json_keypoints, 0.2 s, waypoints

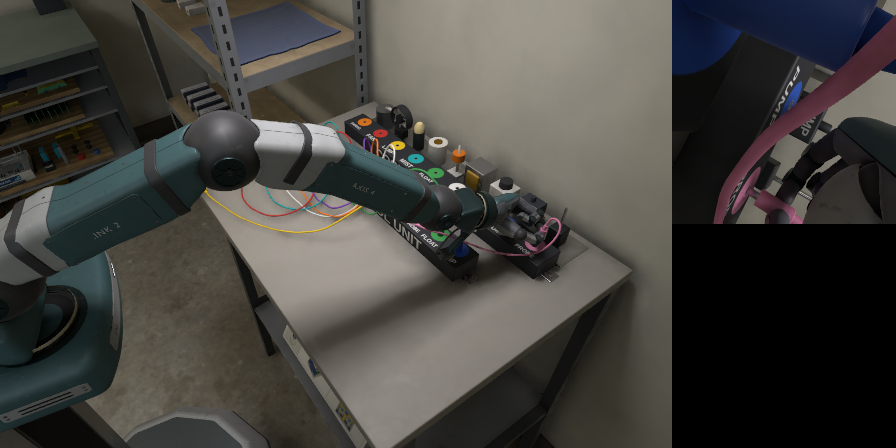R 885 -119 914, 63 -66 -40, 70 71 -8, 0, tips 19 35 106, 20 56 109, 7 45 62. Base. Camera 349 -540 1537, 23 69 -69, 92 -38 -8
{"arm": {"points": [808.8, -39.1, 962.5, 877.7, -125.8, 915.2, 891.8, -111.3, 913.5], "thumb": [18.9, 35.0, 106.2], "index": [19.6, 55.7, 108.7], "middle": [6.6, 44.9, 62.2]}, "base": [0.0, 0.0, 0.000]}

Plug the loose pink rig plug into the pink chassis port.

{"arm": {"points": [804.3, -38.7, 959.9, 873.4, -125.0, 912.3, 887.2, -110.7, 910.7], "thumb": [20.4, 48.0, 99.2], "index": [21.1, 43.7, 101.2], "middle": [6.6, 45.6, 61.4]}}
